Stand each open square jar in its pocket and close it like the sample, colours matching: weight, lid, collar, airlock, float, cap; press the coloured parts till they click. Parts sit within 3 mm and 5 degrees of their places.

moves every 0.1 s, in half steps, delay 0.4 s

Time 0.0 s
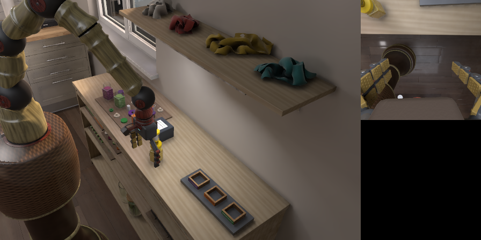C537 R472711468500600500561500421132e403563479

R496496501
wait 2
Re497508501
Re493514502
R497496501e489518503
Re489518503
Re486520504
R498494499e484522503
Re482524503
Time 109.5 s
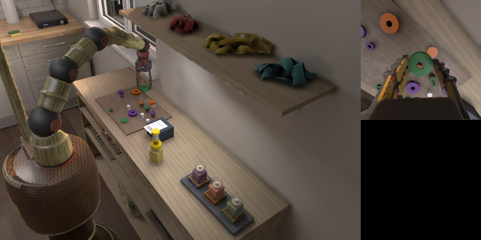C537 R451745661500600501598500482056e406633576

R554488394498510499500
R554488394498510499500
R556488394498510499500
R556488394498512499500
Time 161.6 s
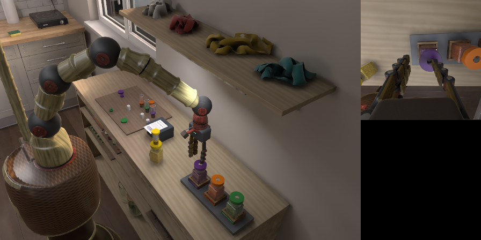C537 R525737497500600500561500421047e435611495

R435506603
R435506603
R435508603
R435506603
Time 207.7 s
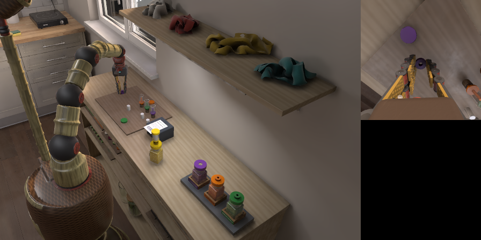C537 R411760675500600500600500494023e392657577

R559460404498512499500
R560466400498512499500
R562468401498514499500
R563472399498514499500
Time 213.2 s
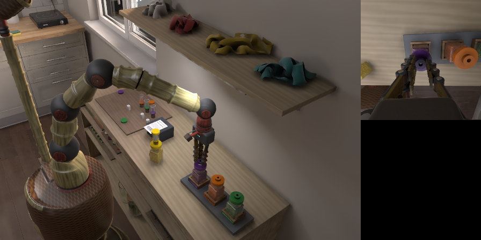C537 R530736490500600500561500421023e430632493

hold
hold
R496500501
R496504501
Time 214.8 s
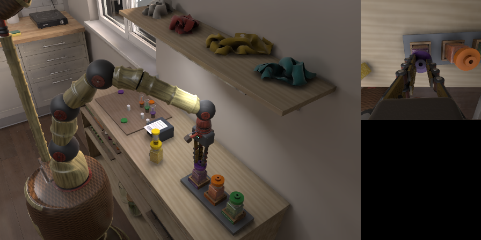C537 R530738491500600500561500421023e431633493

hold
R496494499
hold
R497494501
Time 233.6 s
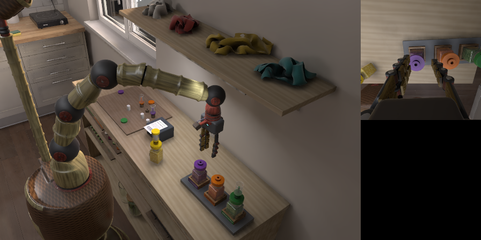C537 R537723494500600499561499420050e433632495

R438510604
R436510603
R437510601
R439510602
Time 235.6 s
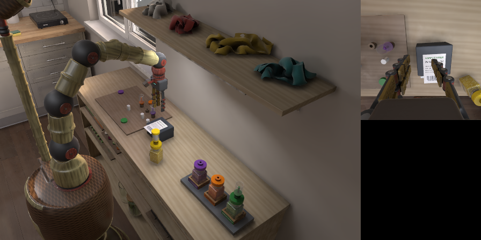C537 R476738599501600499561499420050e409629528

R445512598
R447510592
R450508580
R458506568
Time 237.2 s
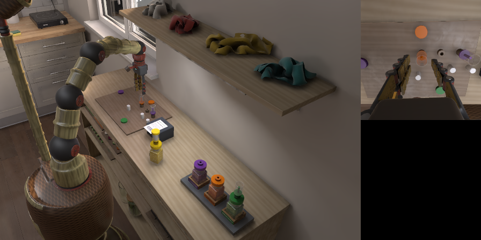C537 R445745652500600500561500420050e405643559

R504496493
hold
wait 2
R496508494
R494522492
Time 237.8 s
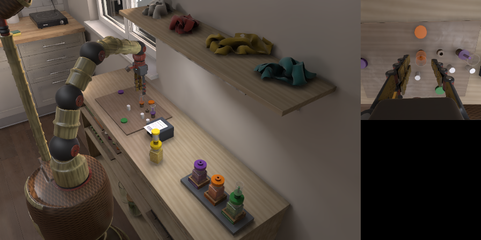C537 R446745652500600500561500420050e405643559

R494536492
R497540497
R499540497
R501532498500500500473
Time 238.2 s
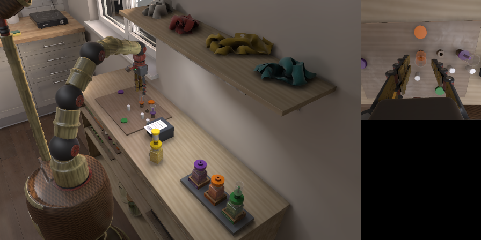C537 R446747651500600500561500420050e405643559

R501520496
R499510496
hold
R499498497
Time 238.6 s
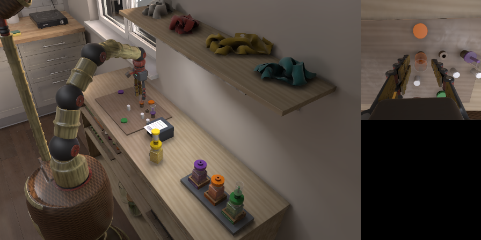C537 R445755651500600500561500421050e406645561

hold
hold
hold
hold
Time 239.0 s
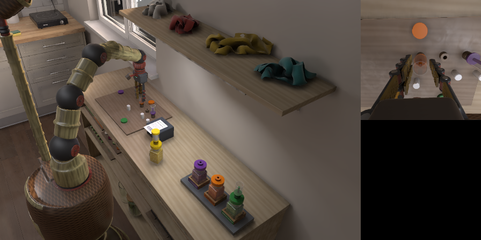C537 R445758651500600500561500421037e406646562

R499482497
R499464496
R502446494
R503438491
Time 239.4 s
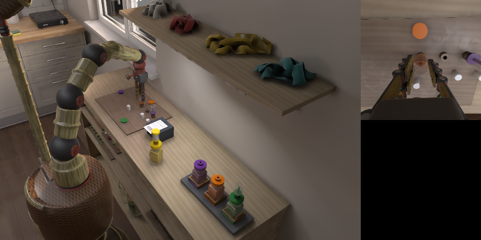C537 R445758651500600500561500421032e406646562

R506438483
R510442476
R518448466
R523452455
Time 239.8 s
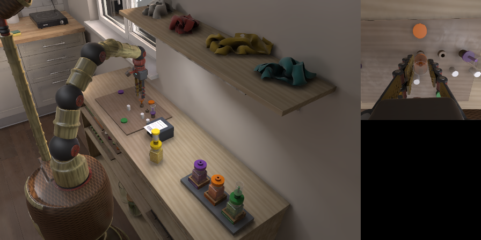C537 R445751651500600500561500421032e406644560

R530458440
R535462432
R542466423
R545472416
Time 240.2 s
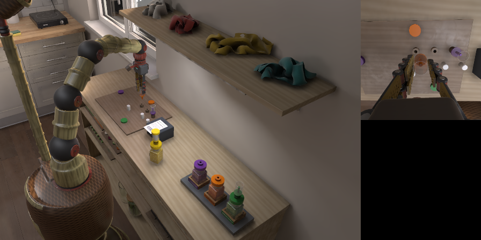C537 R448740646500600500561500421032e405640555

R550478407
R553482402
R555486398
R555486396
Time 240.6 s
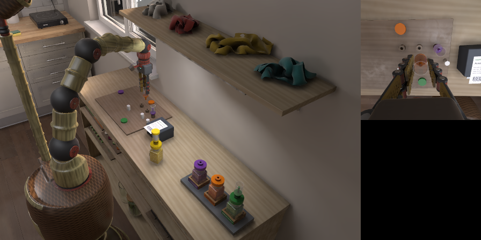C537 R456733632500600500561500421032e405634545

R555486396
R557484397
R557486397
R557486397
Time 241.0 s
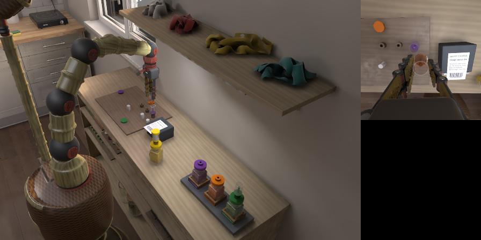C537 R466731613500600501561501421032e406629533

R555486396
R555486396
R555486396
R557486397
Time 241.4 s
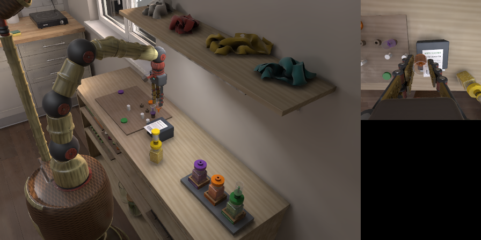C537 R478728592500600501561501421032e406626523

R557486397
R557486397
R555484396
R555484398
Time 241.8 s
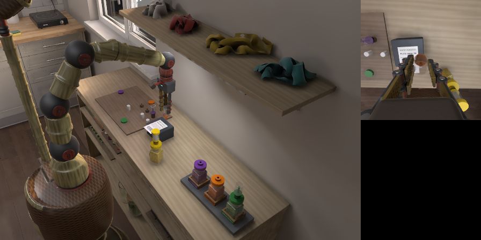C537 R489726572500600501561501421032e406624515

R557484399
R557486399
R555488398
R555488398
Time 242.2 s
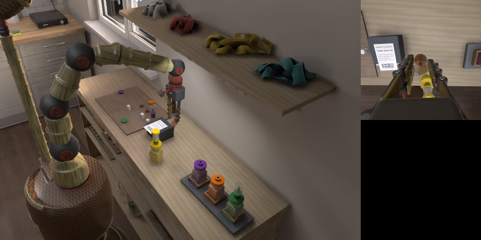C537 R501724551500600501561501421032e409624510

R555486398
R555486398
R555486398
R554486400
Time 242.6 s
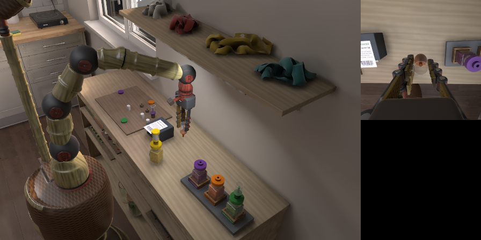C537 R512722530499600501561501421032e413624505

R554486400
R554484400
R553486402
R550488405499500497500
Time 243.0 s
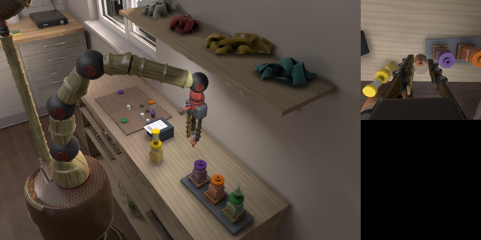C537 R524719510499600501561501421032e421626500

R546492412
R541494419
R535500432
R531504443
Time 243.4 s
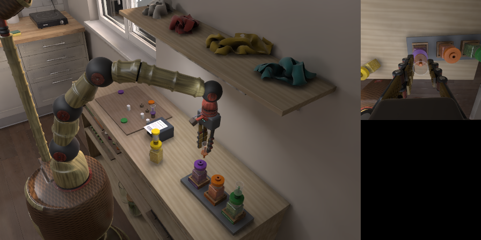C537 R535717489499600500561501420032e430630493

R523510455
R515512467
R506512481
R501510492
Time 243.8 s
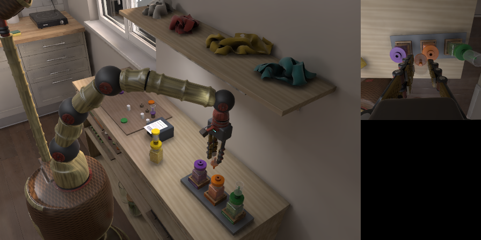C537 R544717473500600500561501420032e439635487

hold
hold
hold
hold
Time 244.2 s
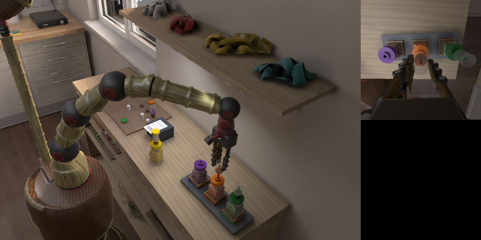C537 R547720467500600500561500420032e444639484

hold
hold
R494496504
hold
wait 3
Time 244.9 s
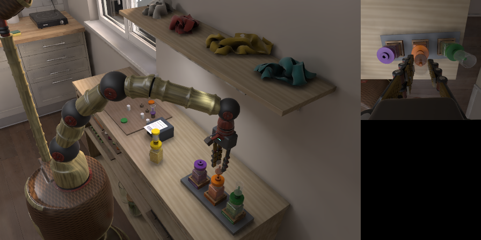C537 R547721467500600500561500420032e444639484

R498500499
R498504499
R498508499
R498508499
R497506501
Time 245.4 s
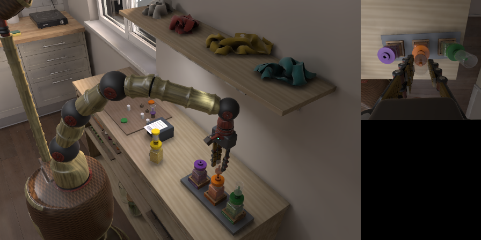C537 R547721468500600500561500420032e444639484

R496506501
hold
hold
hold
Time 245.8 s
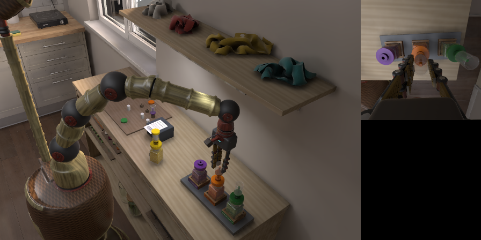C537 R548723467500600500561500420032e444639484

R497498501
R497502501
R497506501
R498508499
R496508499
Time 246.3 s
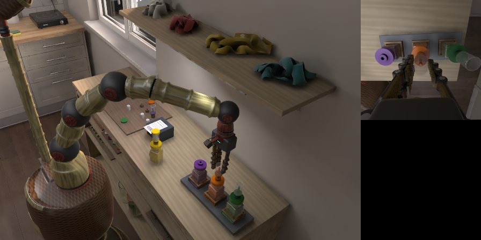C537 R547724468500600500561500421032e444639484

R496506501
R496506501
R496508501
R496512501
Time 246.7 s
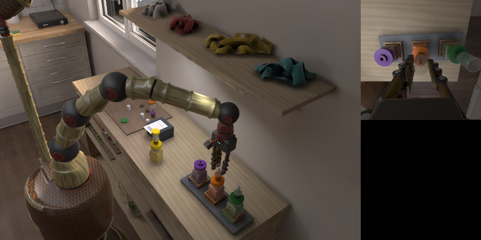C537 R548726468500600500561500421032e445640484

R496516501
R496518501
hold
hold
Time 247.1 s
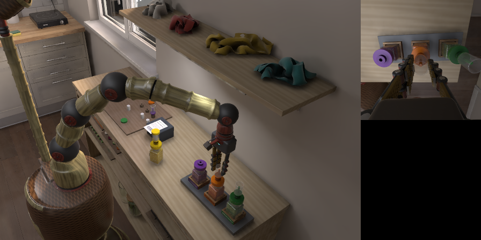C537 R547727468501600500561500421032e444640484

R496510499
R496502499
R496498501
R496496501500500500514
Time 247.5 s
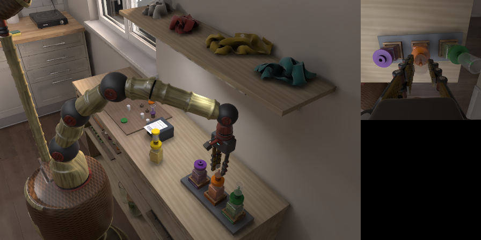C537 R547727468501600500561499421032e445640484

hold
hold
hold
hold
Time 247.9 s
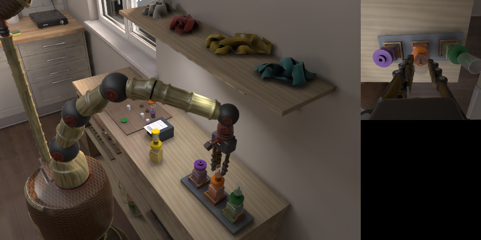C537 R548727468500600500561500420032e445640484

hold
hold
hold
R496492501
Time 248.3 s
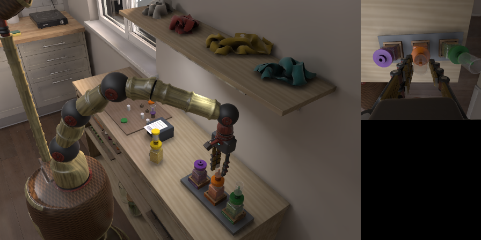C537 R547727468500600500561500420042e445640484

R496480501
R496466501
R498456499
R497456501500500500504
R492468512
R483480526
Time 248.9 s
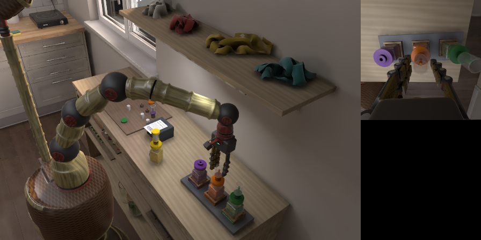C537 R547726468500600500561500421046e444640484

R472490546
R462496563
R451504585
R445510598
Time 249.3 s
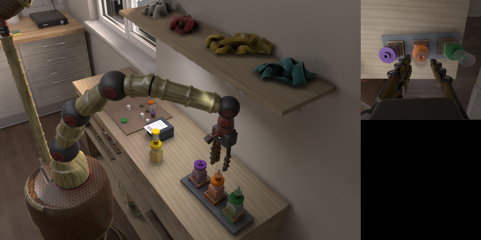C537 R547719468500600500561500420046e443638484

R443512603
R443514603
R443516601
R443516601
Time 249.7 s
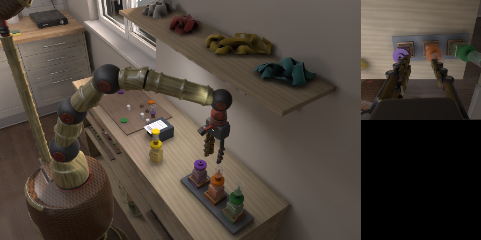C537 R541719480500600500561500420050e436634490

R443516603
R443514603
R443516603
R443514603
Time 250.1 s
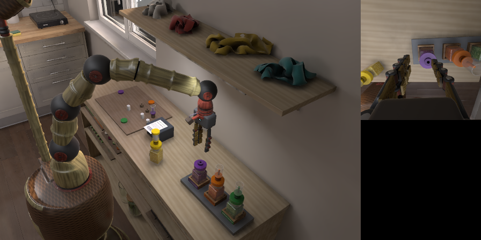C537 R530722501501600499561499421050e427629497

R443516603
R443516603
R443516603
R443516603
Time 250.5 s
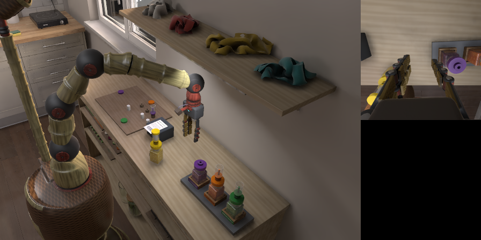C537 R519726522501600499561499420050e419626503

R443516603
R443516601
R445516602
R445516602
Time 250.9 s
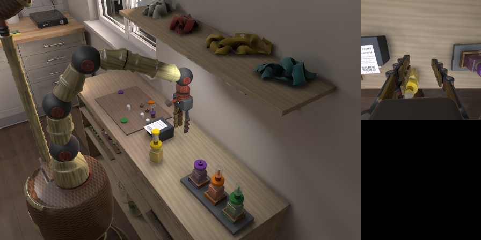C537 R507730543501600499561499421050e414625509

R445516602
R445516602
R445516602
R445516602
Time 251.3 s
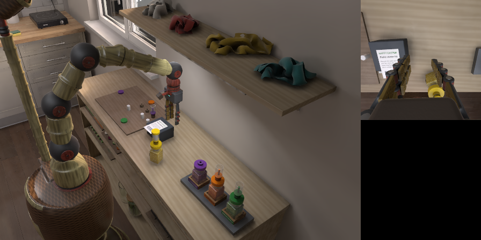C537 R496734564501600499561499421050e411626515

R446516600
R447516596
R452514589
R457512580
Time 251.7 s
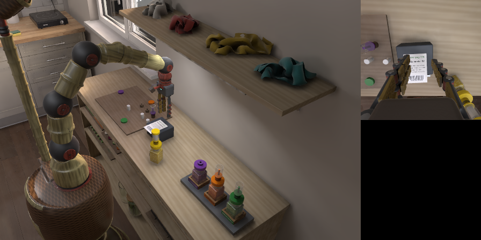C537 R485738586501600499561499421050e410628523

R462508570
R467508561
R474506548
R479504537
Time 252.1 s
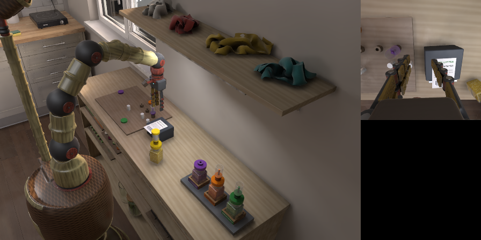C537 R474742606501600499561499421050e410631533

R486502523
R491500514
hold
hold
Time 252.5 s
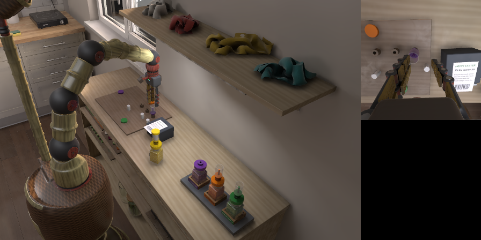C537 R467744619501600499561499421050e410634540

hold
hold
hold
R499498496
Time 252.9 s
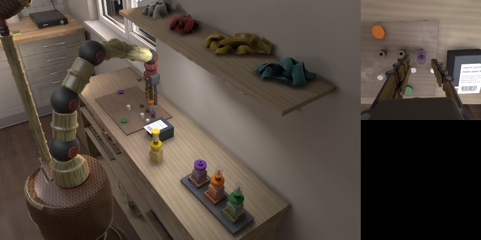C537 R465745623501600500561499421050e410635542

R502498494
hold
hold
hold
R499508496
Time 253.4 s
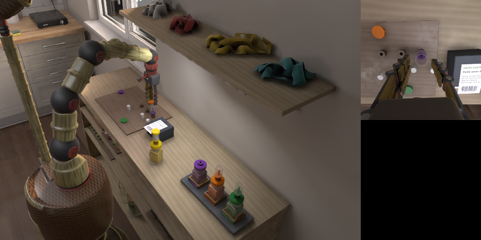C537 R465745623501600500561500421050e410635542

R499522496
R499536496
R501542496
R501540496
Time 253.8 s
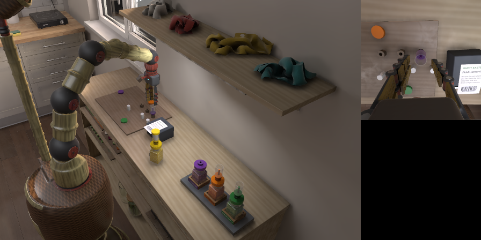C537 R466745623501600500561500421050e410635542

R499532496500500500472
R499518497
R499510497
hold
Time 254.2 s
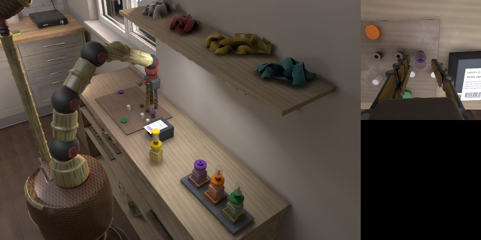C537 R466753623500600500561500421050e411637544

hold
hold
hold
hold
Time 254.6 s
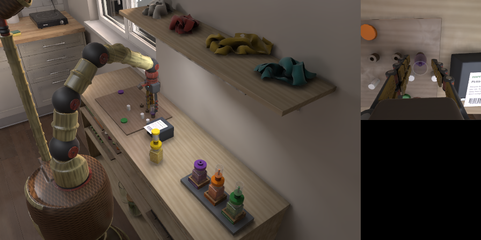C537 R466758623500600500561500421049e412639545

hold
hold
R499482497
R499464496
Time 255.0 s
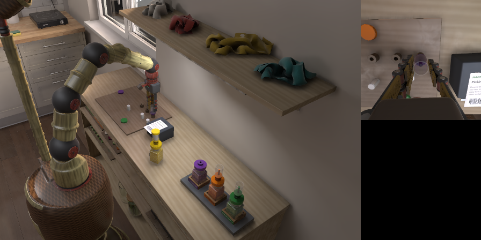C537 R466758623500600500561500421033e412639546

R503446491
R506440481
R516436463
R525436443499500502500
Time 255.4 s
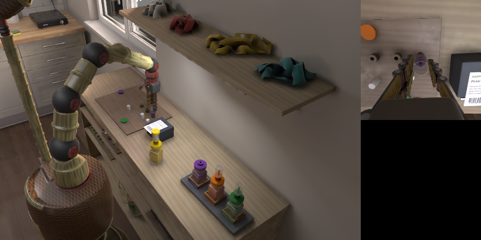C537 R466756623501600500561500421032e412638545

R536436423
R540442412
R545452403
R548458400
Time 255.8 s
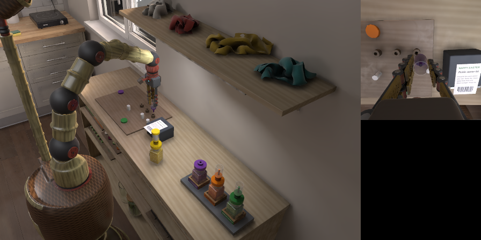C537 R468744618501600500561500421032e410634540

R549466396
R550470394
R550478392
R552480393
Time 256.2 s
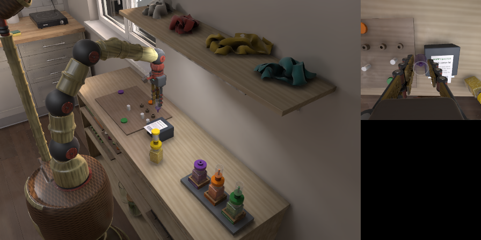C537 R476734600500600501561501421032e409629529

R552484393
R551484390
R551486390
R551488390
